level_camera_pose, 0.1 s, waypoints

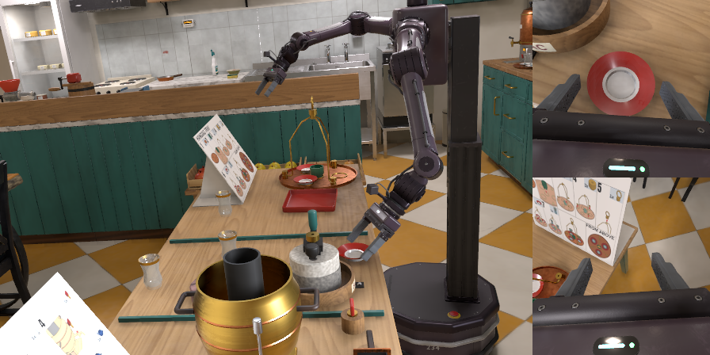R -47 325 2256, -63 71 -32, -46 0 89, 80. L 193 621 1269, -70 71 -11, -15 0 99, 108. Base. Camera 651, -3 30 95, 100 10 0
R488581814437571468454500589080 L548655567430571489485500599108 B500500500

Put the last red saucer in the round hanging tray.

R488581814437570468454499589080 L546658567430571489485500599108
